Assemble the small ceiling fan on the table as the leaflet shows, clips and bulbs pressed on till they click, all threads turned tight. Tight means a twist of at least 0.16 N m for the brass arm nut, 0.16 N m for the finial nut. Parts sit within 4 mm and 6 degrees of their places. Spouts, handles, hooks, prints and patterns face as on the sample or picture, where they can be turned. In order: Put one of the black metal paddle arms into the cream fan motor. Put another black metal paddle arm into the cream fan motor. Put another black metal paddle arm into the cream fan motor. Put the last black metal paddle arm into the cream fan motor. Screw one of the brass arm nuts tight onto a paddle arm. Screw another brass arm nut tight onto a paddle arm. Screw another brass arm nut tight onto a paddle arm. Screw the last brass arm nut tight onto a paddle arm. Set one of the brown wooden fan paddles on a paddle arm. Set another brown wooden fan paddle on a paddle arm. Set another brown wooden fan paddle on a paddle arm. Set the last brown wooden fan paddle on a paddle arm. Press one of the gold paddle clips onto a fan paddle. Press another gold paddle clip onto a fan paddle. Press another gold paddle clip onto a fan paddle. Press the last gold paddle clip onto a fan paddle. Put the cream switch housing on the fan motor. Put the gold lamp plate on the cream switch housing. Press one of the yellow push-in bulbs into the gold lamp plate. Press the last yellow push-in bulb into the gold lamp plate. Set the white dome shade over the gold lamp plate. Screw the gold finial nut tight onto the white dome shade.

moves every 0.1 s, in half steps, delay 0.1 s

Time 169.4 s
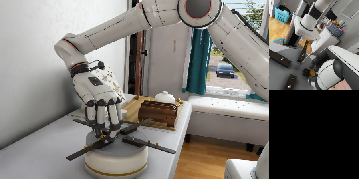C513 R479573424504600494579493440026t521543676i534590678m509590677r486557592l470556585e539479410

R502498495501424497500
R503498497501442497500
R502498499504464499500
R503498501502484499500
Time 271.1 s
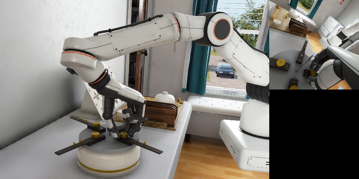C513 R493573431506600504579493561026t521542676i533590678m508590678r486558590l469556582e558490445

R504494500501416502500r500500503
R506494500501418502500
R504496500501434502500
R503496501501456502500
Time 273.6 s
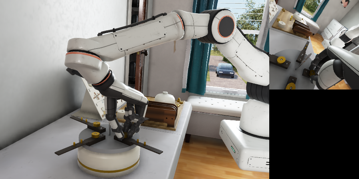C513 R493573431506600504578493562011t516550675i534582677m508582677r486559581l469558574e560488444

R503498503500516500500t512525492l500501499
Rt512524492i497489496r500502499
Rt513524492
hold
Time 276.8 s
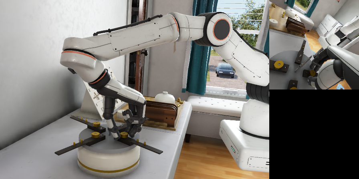C513 R493573431506600504583493556027t521542676i533590678m509590678r486557594l470555584e558490445

R504496500500426500500
R504496500500414500500
R506496500501416502500
R507496502501434502500
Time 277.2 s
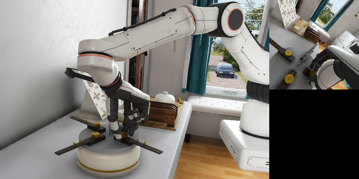C513 R493573431505600506547493588027t521542676i533590678m509590678r486557594l470555584e567481442

R504496500503456501500
R503498501503476501500
hold
hold
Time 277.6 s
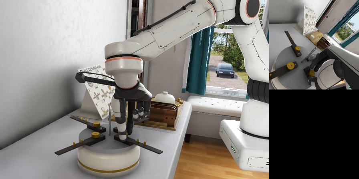C513 R494572431502600508513492599027t521542676i533590678m509590678r486557594l470555584e575473443

R503496501500500500500
hold
R501498502
Rt500505500i500494500m500494500
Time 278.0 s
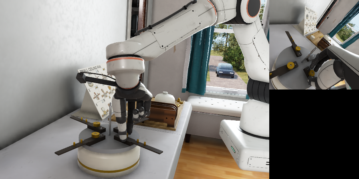C513 R494572431502600508512492599027t521542676i533590678m509590678r486557594l470555584e576473443

hold
R503498501498500501500i500494499m500494499
R503500501t500503499i500498499m499498499
Rt502517495i499492497m499493496r500501497l501501498
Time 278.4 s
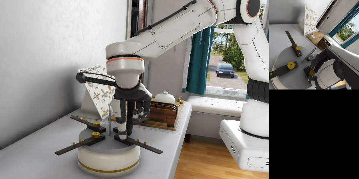C513 R494572431501600508512492599019t521545677i533585678m509585678r486557594l470555584e576473443

Rt503531488i498485494m499487493r500500496l501501496
R503498501500506500500t504538484i497481493m499484492r500500496
R501498502500520500500r500500496l501501496
R501496504500536500500i496481493m499484493r500500496l501501497
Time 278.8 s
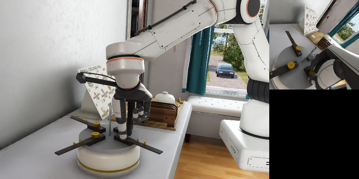C513 R494573430501600508514492599013t521549675i534584677m509582676r486557590l470556581e575473443

R501496504500550500500t506536485r500500496l501501497
R501498504499560498500i496482493r499501496l500501497
R501498504497564499500t509534487i496484494r499501496l500500497
R501496504498562501500t511531489i496486495m499485493r499501496l500501497
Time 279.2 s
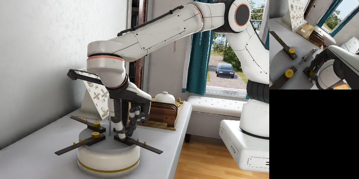C513 R493573431504600507546492589013t516549675i535582677m508583677r486557586l470557577e567481442

R500496504500560500500t512528490m500489495r500501496l500501497
R500496504499550498500t513525492i497487496m500491496
R500496504498536501500t514523492i497488495m500492496r500502498l500501498
R501496504498522501500t514521493i497489496m500492496
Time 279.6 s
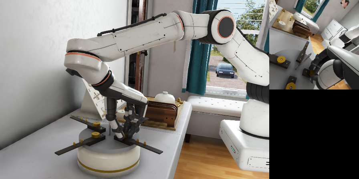C513 R494573431506600505578492562012t514549675i534583678m508582677r486558581l469559573e559489444

Rt510519494i497490496r499502499
Rt510521493i497489496r499502499
R503498501t510524492i497488496m499488495
Rt510525491i497488495
Rt505512497i498494498m500494498
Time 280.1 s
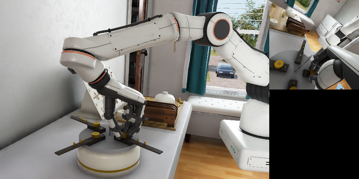C513 R493573431507600503583493555013t519549675i534583678m508583677r485561579l469560572e558490445

Rt500499500i500499500m501500500r500499500
Ri500501500m501501500
Rt500498500i500502500m500502500
Rt501498500i500502500m500502500
Rt501498500i500502500m500503500
Rt502495501i499506500m500506500r500499505l501498505
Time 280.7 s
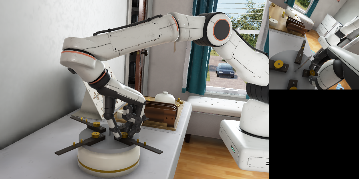C513 R493573431507600503583493555019t518546676i535586678m509586678r486560580l469559572e558490446

Ri499507500m500505500l500498504
Rt502497501i499505500r501496506l501497508
Ri500501500r500498508l500499505
Rl500500505
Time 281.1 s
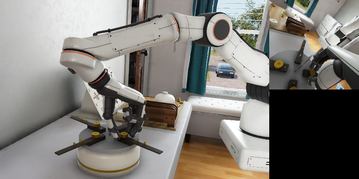C513 R493573431507600503584493555029t520541677i534592678m509591678r486557586l469556578e558491445

Rl501500502
Rr500500503l501500502
Rl501500502
R501496504r500500502l500500502
Rl500499502
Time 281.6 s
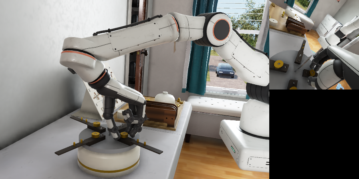C513 R493573431507600503584493555029t521541677i534591678m509591678r486557593l470556583e558491445

hold
Rl501499501
R503492501500496500500
R503482501500490500500
R503472501500478500500
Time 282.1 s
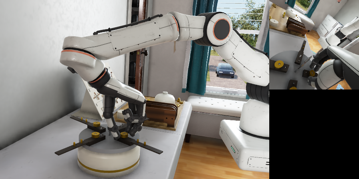C513 R493571431507600503582493556029t521541677i534591678m509591678r486557594l470555585e558490446

R503466501500462500500
R503466501500458500500
R503468503501466502500
R510470515506476500500
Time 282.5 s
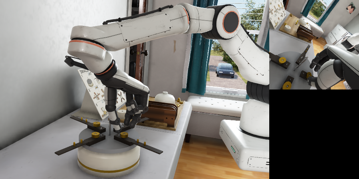C513 R493565431506600504565493576029t521541677i534591678m509591678r486557594l470555585e563485444

R522468539514482497500
R536472563521482494500
R548482589527476492500
R556496605532472489500
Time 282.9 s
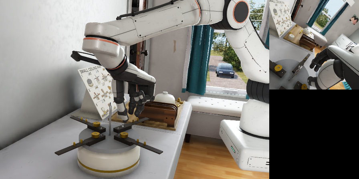C513 R499559441507598516552482584029t521541677i534591678m509591678r486557594l470555585e569477445

R560506609532470488500
R557518602529470486500
R553530597525470488500
R541540576520478490500
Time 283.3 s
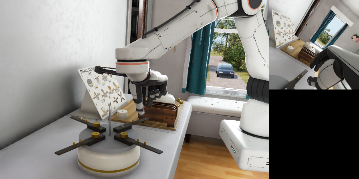C513 R511561465509592538529461588029t521541677i534591678m509592678r486557594l470555585e580467451

R528546549514486492500
R515544528509494494500
R503536514504498499500
R497524510
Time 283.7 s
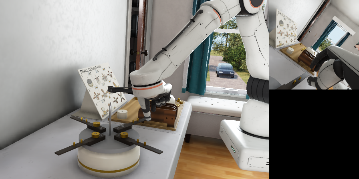C513 R515570474509588546519453586029t521541677i534591678m509592678r486557594l470555585e582465452

R495510509
R493500509
R493498509
R493498509
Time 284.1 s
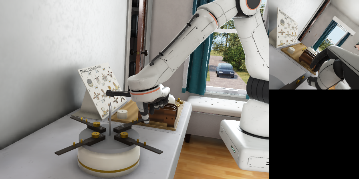C513 R514573476509588546519453586029t521541677i534591678m509592678r486557594l470555585e579467452

R497498508
R498500505
hold
hold
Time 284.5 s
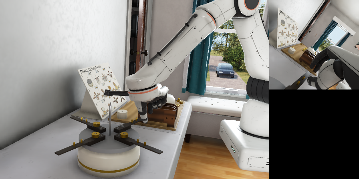C513 R513573477509588546519453586029t521541677i534591678m509592678r486557594l470555585e579467452

hold
R509488494t501499500i500501500m500501500
R515478490
R515466494t500499500
R512460508499502498500
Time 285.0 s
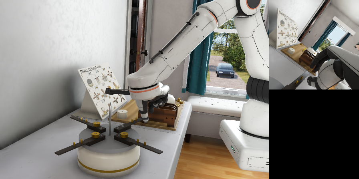C513 R514571476509588546519453586030t521541677i534592678m509592678r486557594l470555585e580466452

R517464538495506498500
R526476571491510495500
R537482604489512494500
R544488616488514496500
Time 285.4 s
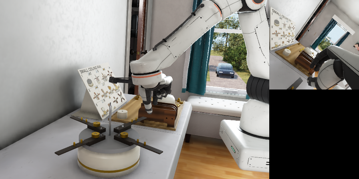C513 R518564483513590543521456587031t521540677i534592678m509592678r486557594l470555585e586461458

R548492623486516497500
R548494623488516496500
R547496625488514498500
R547498624489514500500
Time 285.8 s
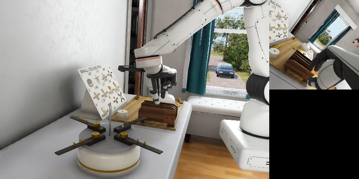C513 R528562508519593530530465589031t521540677i534592678m509592678r486557594l470555585e595456470

R549500625490516502500
R548502623491516504500
R550504627491514504500
R550506622491514506500
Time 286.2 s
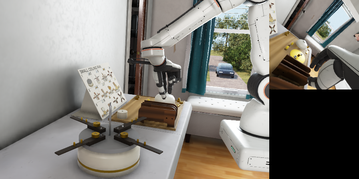C513 R539563535521596518540474588031t521540677i534592678m509592678r486557594l470555585e603453478

R551506624492514507500
R550508620492514507500
R548510623495514509500
R548512623497514508500
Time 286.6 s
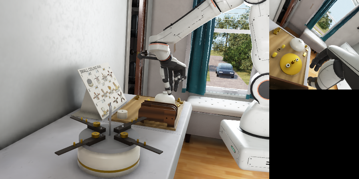C513 R550565561518598507550485585031t521540677i534592678m509592678r486557594l470555585e605453485

R550514620497514510500
R550518622497514510500
R550522620500512511500
R549526618502512510500
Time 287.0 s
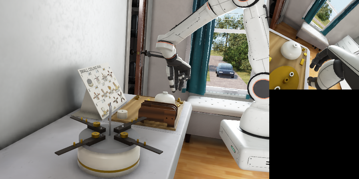C513 R560568587511599500560493580031t521540677i534592678m509592678r486557594l470555585e603456496

R549530618502514510500
R547536613503514512500
R539544594504512509500
R530548572505508507500
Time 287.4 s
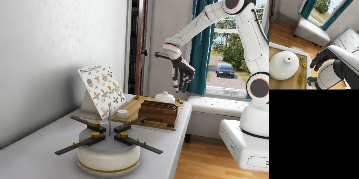C513 R571575612503600498568500573031t521540677i534592678m509592678r486557594l470555585e601461510

R519542542506504504500
R507530519
R501516504
hold
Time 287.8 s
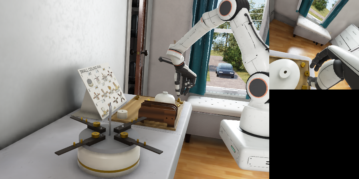C513 R575584622499600499571501571031t521540677i534592678m509593678r486557594l470555585e600466519

hold
hold
hold
R499498498
R499498496500502500500
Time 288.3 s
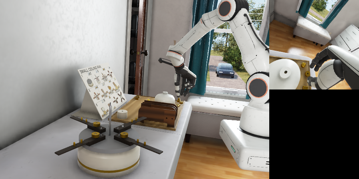C513 R575584622500600500571500571031t521540677i534592678m509593678r486557594l470555585e600467519

hold
R499498496
hold
hold
R508510503t500499500i500501500m500501500
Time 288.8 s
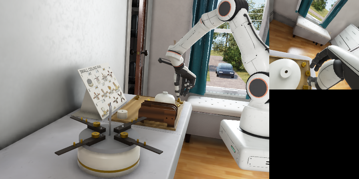C513 R575584622500600500571500570031t521540677i534592678m509593678r486557594l470555585e600467519

R514524509
R515538511
R512546508
R506540504
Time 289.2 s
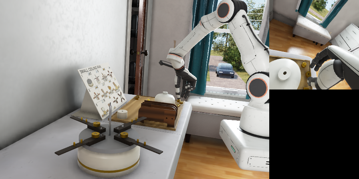C513 R577589624500600500571500570032t521540677i534593678m509593678r486557594l470555585e599469522

R499528498
R493510492
R487502488
R482500488499500498500
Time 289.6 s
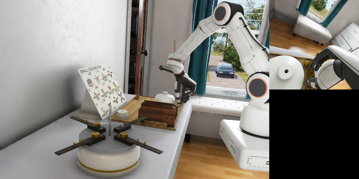C513 R577596624500600500571500570033t521540677i534593678m509594678r486557594l470555585e598471524

R480502488
R481502486
R484502487
R490508491
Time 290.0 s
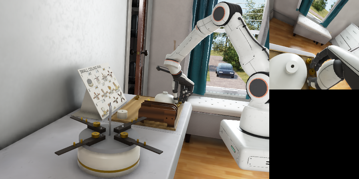C513 R573596622501600500571499570033t521540677i534593678m509594678r486557594l470555585e596471524

R497510497
R501506497
hold
hold
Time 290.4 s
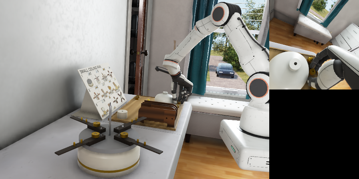C513 R571597621500600500571500570032t520540677i534593678m509593678r486557594l470555585e595472524

Rt501505500i500495500m500495500
Ri500490500m500490500
Rt501506500i499493500m500495500
Rt501507500i499494500m500495500
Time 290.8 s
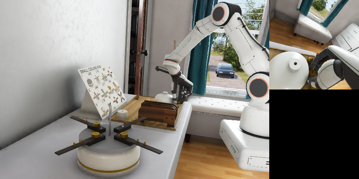C513 R571597621500600500571500570025t521541677i534588678m509587678r486557594l470555585e595472524

Rt501507499i499496499
Rt501508499i500497500m500497500
Rt501510498i500496499m500497499r500501499l500500499
Rt502515496i499494498m500495498r500500496l501500496
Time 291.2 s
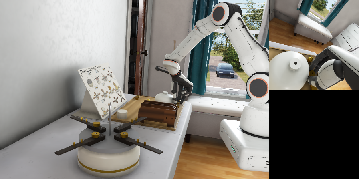C513 R571597621500600499571501571020t521543678i534584678m509584678r486557594l470555585e595472524

Rt502520494i499492497m500493497
Ri499494498r500500496l501501496
Rt502520494i499493498r500500496l501501496
Rt502519495r500500496
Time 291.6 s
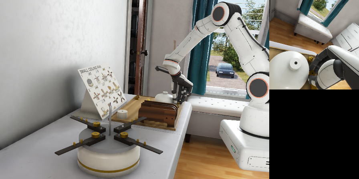C513 R571597621500600499571501571015t521545677i534582677m509582677r486557589l470556580e595472524

Rr500501496l500501497
Rr500501496l500501497
hold
Rt501515496i499495498m500496498r499501496l500501497
